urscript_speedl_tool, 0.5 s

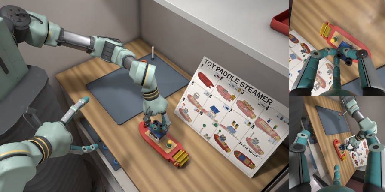R -200 554 396, 28 53 80, 95 -26 -16, 142, tips 0 -82 147, 71 41 147, -71 41 147. L 62 752 521, 28 92 -26, -94 21 -26, 13, tips 0 17 146, 8 -4 142, -15 -9 145. Base. Camera 881, -1 74 67, 100 1 0

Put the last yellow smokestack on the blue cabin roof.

speedl(in_tool([0.000, 0.000, 0.000, 0.00, 0.00, 0.00]), a=5) # right
rq_move(0) # right
set_thumb([0.000, 0.000, 0.000]) # right
set_index([0.000, 0.000, 0.000]) # right
set_middle([0.000, 0.000, 0.000]) # right
speedl(in_tool([0.010, -0.006, -0.009, 0.00, 0.00, 0.00]), a=5) # left
rq_move(206) # left
set_thumb([0.000, 0.025, 0.005]) # left
set_index([0.023, -0.013, 0.007]) # left
set_middle([-0.023, -0.018, 0.006]) # left
set_base([0.000, 0.000, 0.000])
